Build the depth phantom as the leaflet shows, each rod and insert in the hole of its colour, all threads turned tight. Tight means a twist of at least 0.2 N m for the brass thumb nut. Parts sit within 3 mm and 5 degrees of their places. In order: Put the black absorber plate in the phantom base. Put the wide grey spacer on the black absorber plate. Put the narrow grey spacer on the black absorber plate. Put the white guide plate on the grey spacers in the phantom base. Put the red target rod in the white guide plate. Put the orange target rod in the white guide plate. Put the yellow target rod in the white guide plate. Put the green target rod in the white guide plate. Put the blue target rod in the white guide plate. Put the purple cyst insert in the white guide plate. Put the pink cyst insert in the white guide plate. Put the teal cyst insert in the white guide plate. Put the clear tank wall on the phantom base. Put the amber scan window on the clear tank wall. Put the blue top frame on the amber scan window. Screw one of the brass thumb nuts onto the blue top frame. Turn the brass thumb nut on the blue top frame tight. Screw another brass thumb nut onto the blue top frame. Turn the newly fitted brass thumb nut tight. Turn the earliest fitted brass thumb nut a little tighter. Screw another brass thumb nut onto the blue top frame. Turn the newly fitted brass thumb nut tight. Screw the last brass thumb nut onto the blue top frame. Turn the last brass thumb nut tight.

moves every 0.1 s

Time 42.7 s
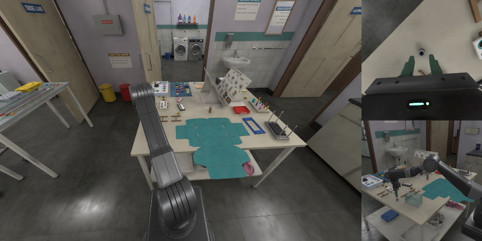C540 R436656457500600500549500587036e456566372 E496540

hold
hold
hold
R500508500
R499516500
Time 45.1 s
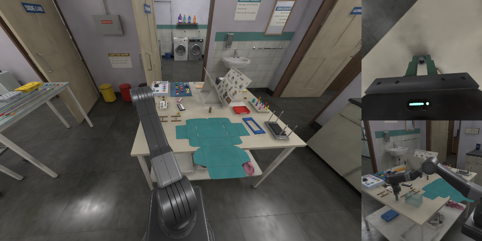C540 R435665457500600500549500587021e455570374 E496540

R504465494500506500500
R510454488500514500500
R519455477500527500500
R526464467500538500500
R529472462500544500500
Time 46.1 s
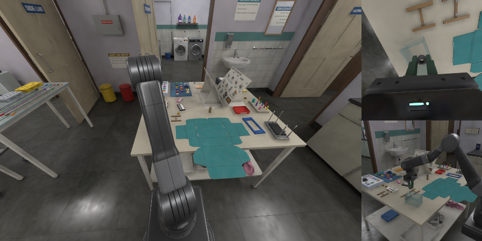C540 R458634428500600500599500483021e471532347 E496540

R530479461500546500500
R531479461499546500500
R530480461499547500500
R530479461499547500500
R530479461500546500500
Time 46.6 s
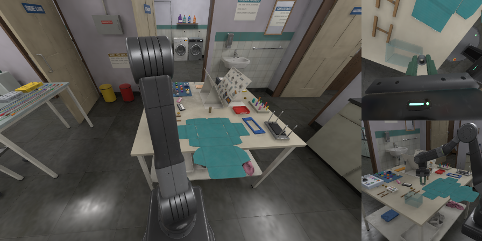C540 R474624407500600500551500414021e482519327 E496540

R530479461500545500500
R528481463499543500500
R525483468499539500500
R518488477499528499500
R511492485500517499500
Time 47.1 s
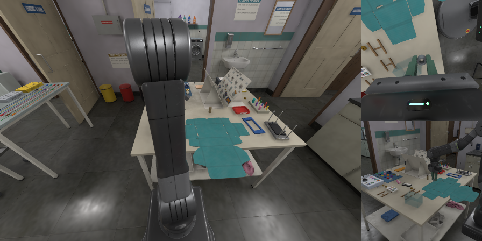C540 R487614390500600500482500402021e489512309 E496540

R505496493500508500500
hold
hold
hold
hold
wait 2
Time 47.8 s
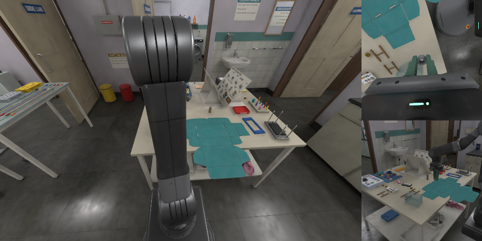C540 R488614388500600500475500403021e490512306 E496540

R499500500
hold
hold
hold
B500499500
B499496501
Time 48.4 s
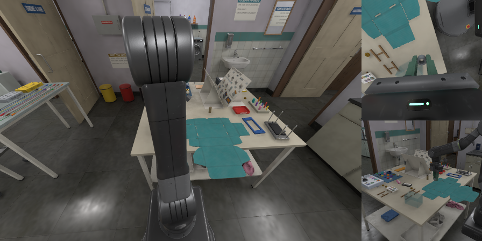C540 R488614389500600500475500403021e490512307 E496540

B499491502
B498486502
B498482503
B497477504
R501500499 B496473505
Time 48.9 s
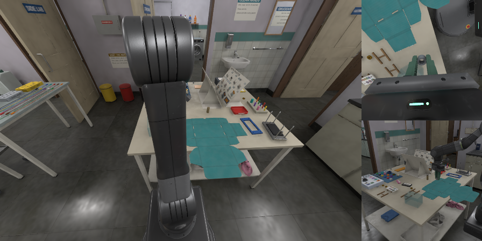C540 R488614388500600500475500403021e490512307 E496540

B496468505
B495464506
B495460507
B494456507
B494452508
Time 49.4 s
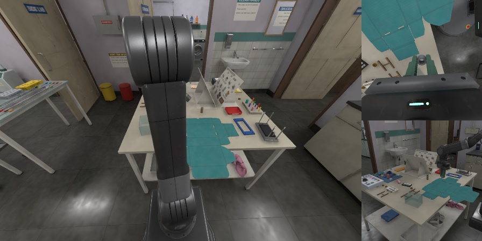C540 R488614388500600500475500403021e490512307 E496540

B493449509
B493446509
B493442509
B492439510
B492436511
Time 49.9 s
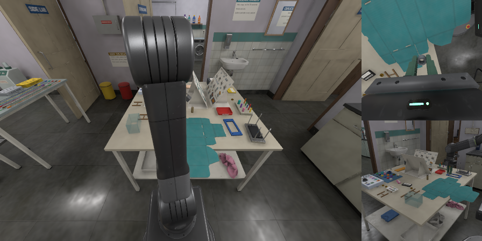C540 R488614388500600500475500403021e490512306 E496540

B492434511
B491432512
B491430512
B491428512
B491426512
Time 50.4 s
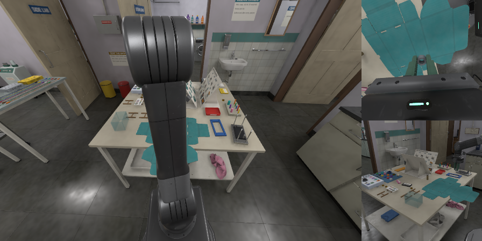C540 R488614388500600500475500403021e490512307 E496540

B490425513
B490425513
B491425513
B491424513
B491424513
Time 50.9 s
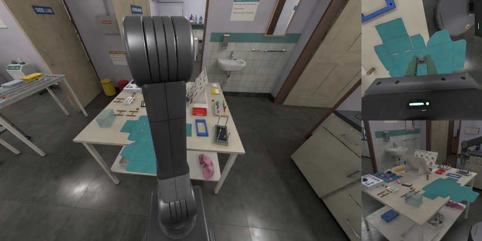C540 R488614388500600500475500403021e494512306 E496540

B490424512
B490425512
B490426512
B491427513
B491429512
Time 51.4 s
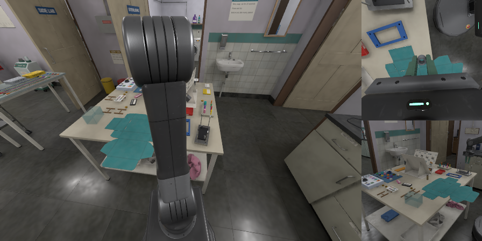C540 R488614388500600500475500403021e490512307 E496540

B492430512
B492432511
B492435511
B492438511
B492440510
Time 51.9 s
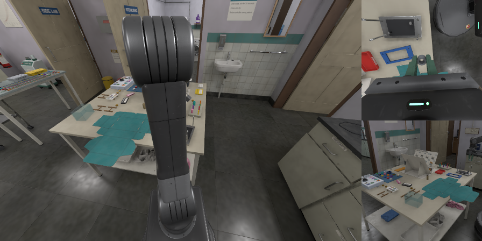C540 R488614388500600500475500403021e490512307 E496540

B492443509
B493447509
B494450509
B494453508
B494457507
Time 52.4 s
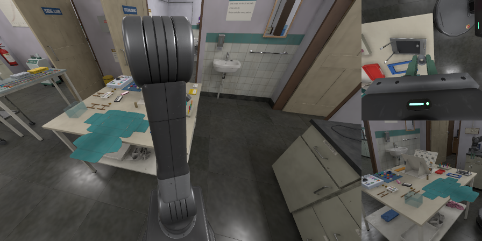C540 R488614388500600500475500403021e490512306 E496540

B495462506
B496466506
B496470505
B496474504
B497479504
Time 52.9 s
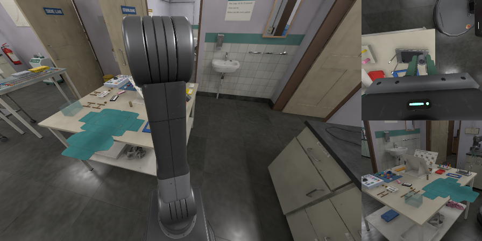C540 R488614388500600500475500403021e490512307 E496540

B498484503
B499488502
B499493501
B499497501
B501496504
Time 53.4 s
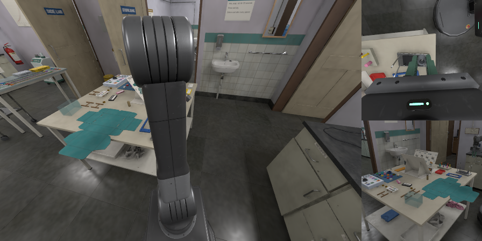C540 R488614388499600500475500403021e490512307 E496540

B503490510
B505483518
B506477525
B508471532
B510465538
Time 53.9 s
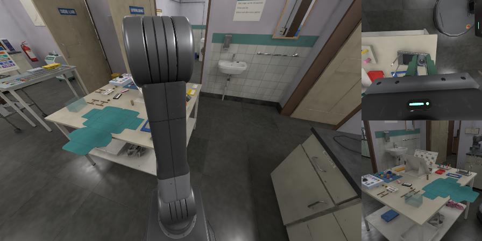C540 R488614388500600500475500403021e490512307 E496540

B512460545
B514454551
B516449556
B517445560
B519442565
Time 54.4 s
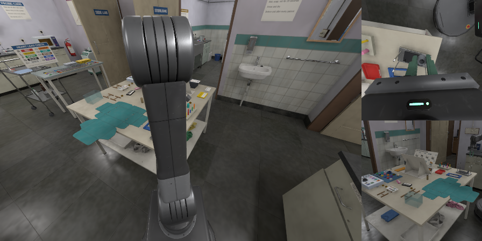C540 R488614388500600500475500403021e490512307 E496540

B520438569
B521435572
B522433575
B523431577
B523430578
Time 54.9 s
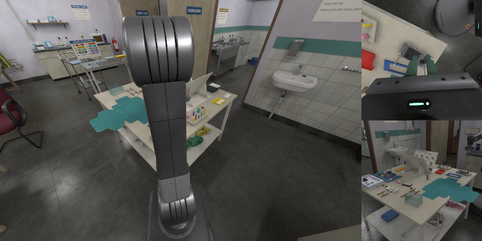C540 R488614389500600500475500403021e490512307 E496540

B523429578
B524430578
B524431578
B523432576
B521433574
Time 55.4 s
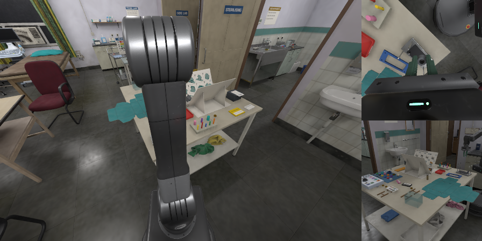C540 R488614388500600500475500403021e492512308 E496540

B520436571
B520439568
B519443564
B517447559
B515451554
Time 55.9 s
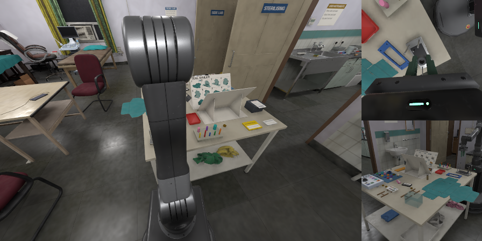C540 R488614388500600500475500403021e490512306 E496540

B513456548
B511461542
B509467536
B508473530
B506480523
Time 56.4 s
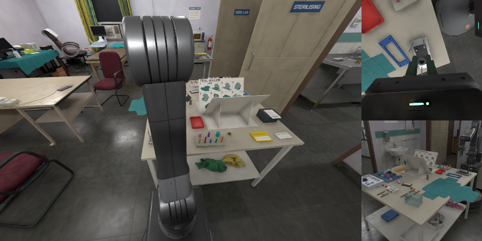C540 R488614388499600500475500403021e490512307 E496540

B504486515
B502493508
hold
hold
hold
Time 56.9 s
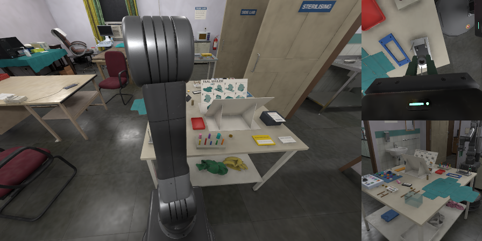C540 R488614388500600500475500403021e490512307 E496540

hold
R494503500500499500500
R485506500500498500500
R472512501500496500500
R461516501500494500500
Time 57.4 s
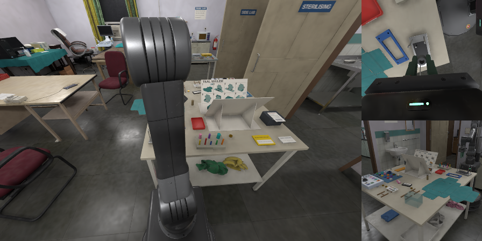C540 R482617389500600500478500402021e488512309 E496540

R456519502500493500500
R455519502500493501500
R457522502500493501500
R461527501500494500500
R474537501
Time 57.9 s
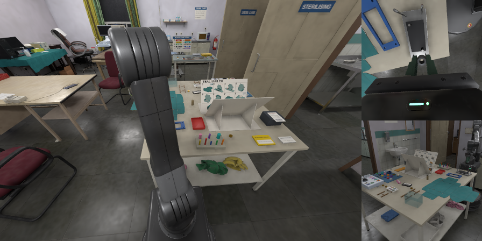C540 R459629390501600500490500400021e478516318 E496540

R487544500501498501500
R496542500
R500536499
R501525499
R501515499
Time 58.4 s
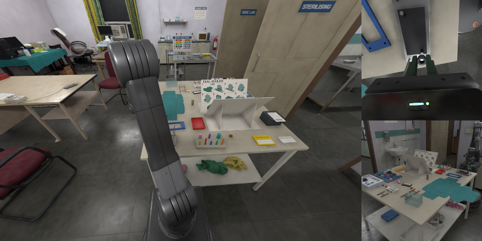C540 R455649390500600500492500400021e471522329 E496540

R501506499
hold
hold
R501503499
R501507499
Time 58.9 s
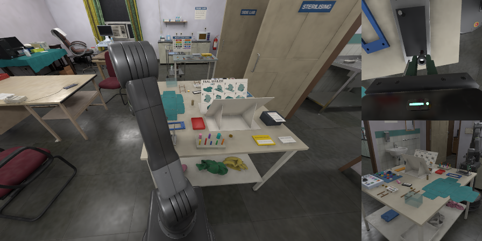C540 R456651390500600500492500400021e470523331 E496540

R501509499
R501509499
R501512499
R501515499
R501514499
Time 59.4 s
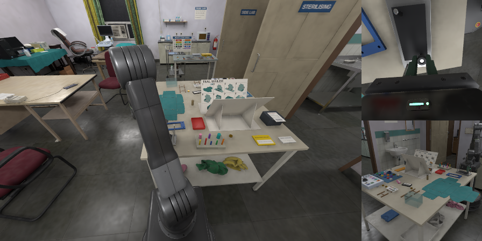C540 R456657390500600500492500400021e468525335 E496540

R501510499500500500500
R500506499
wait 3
R501499499500500500516
hold
hold
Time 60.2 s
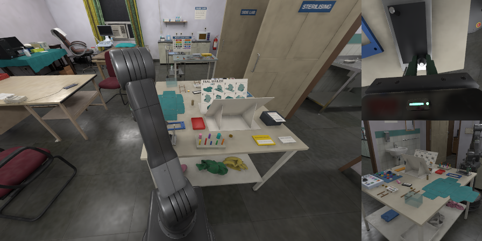C540 R456660390500600500492500400021e467527337 E496540

hold
hold
hold
R500495500
R500487500
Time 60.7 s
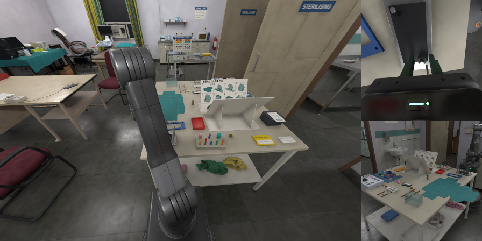C540 R456659390500600500492500400037e467526336 E496540

R502475499500499500500
R506461498500496500500
R513453498500489500500
R522453498500480500500
R530458497500472500500
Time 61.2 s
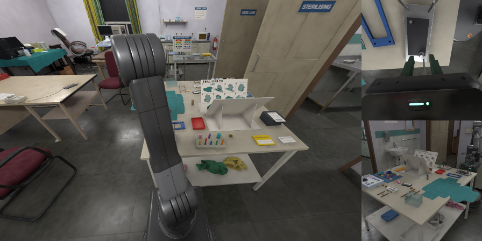C540 R462638390500600500514500401037e476518324 E496540

R536462496500467500500
R539464496500464500500
R540465496500462499500
R538467496500464499500
R534470497499468499500
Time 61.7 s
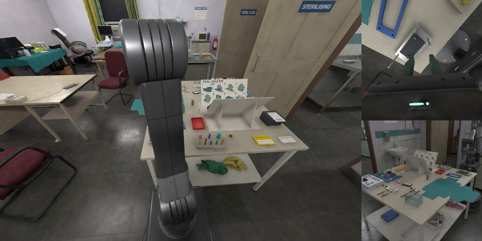C540 R482619388499600500571501430037e487512310 E496540

R526477498499475499500
R517485499500483499500
R509492499500491500500
hold
R501499500
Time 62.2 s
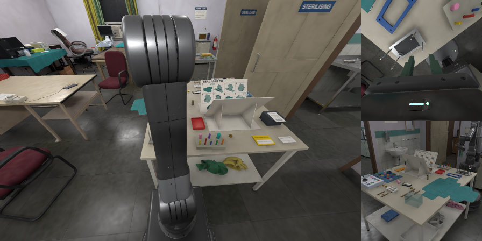C540 R489613387499600500585500447037e490511306 E496540

R500500499500500499500
R500500499
hold
B500499501
B499497502
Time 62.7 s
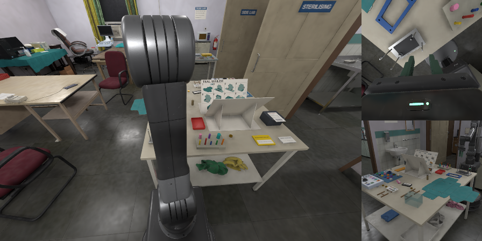C540 R489614387500600500585500447037e490511306 E496540

B497493503
B496489504
B495485506
B494481508
B492478509
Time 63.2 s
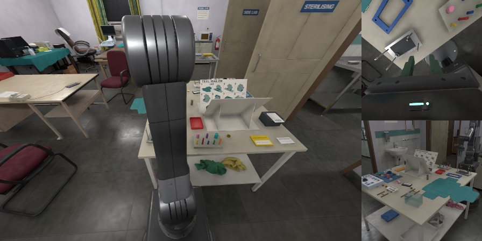C540 R489614387500600500585500447037e489511306 E496540

B491474511
B490471512
B488467514
B487464515
R501499499 B486460517
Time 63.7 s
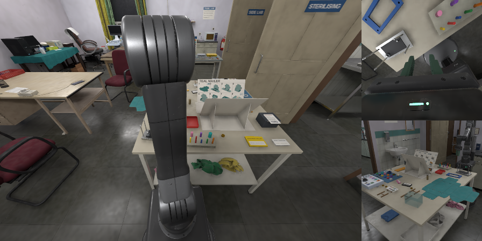C540 R489614387500600500585500447037e488511306 E496540

B486457518
B485454519
B484452520
B482449522
B481446523
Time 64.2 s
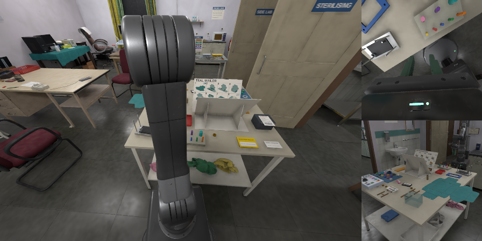C540 R489614387500600500585500447037e490511306 E496540

B481443524
B480441524
B480439525
B479436527
B478434528
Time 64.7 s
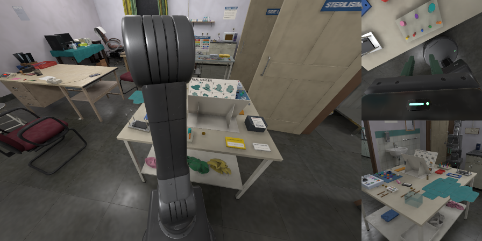C540 R489614387500600500585500447037e487511307 E496540

B478433528
B477432528
B477430529
B477429530
B477428530
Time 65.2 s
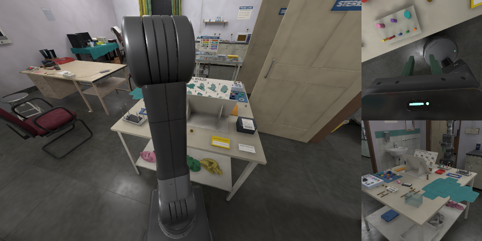C540 R489613387500600500585500447037e487511307 E496540

B476428530
B475427530
B475427531
B476426531
B476426531
